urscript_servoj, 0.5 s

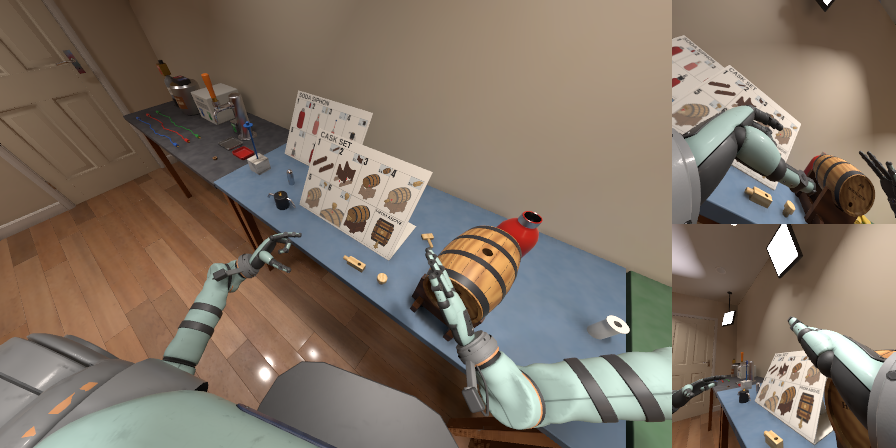R joints 70 57 -122 133 -54 -85 -159, 320 -46 219, 22 93 -29, 76 2 65, 25, tips 46 87 63, 22 121 81, 4 128 86. L joints -8 18 11 97 150 -75 1, 370 236 170, 3 -99 13, -95 -7 -31, 55, tips 13 7 104, 13 -84 105, 5 -36 62. Torso joints 306. Base. Head 18 45. Camera 102 25 633, 63 22 -75, 31 -95 -2
servoj([1.2291, 0.9959, -2.1277, 2.3168, -0.9488, -1.4780, -2.7748]) # right
rq_move(176) # right
set_thumb([0.046, 0.087, 0.063]) # right
set_index([0.022, 0.121, 0.081]) # right
set_middle([0.004, 0.128, 0.086]) # right
servoj([-0.1332, 0.3194, 0.1924, 1.6858, 2.6264, -1.3112, 0.0118]) # left
rq_move(82) # left
set_thumb([0.013, 0.007, 0.104]) # left
set_index([0.013, -0.084, 0.105]) # left
set_middle([0.005, -0.036, 0.062]) # left
set_torso([0.306])
set_base([0.000, 0.000, 0.0000])
set_head([0.3161, 0.7835])

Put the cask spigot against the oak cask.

set_thumb([0.047, 0.087, 0.063]) # right
set_index([0.022, 0.122, 0.080]) # right
servoj([-0.1579, 0.4145, 0.1763, 1.8739, 2.2771, -1.1133, 0.0526]) # left
rq_move(161) # left
set_thumb([0.013, -0.010, 0.104]) # left
set_index([0.013, -0.067, 0.105]) # left
set_middle([0.005, -0.037, 0.063]) # left
set_base([0.000, 0.000, 0.0002])
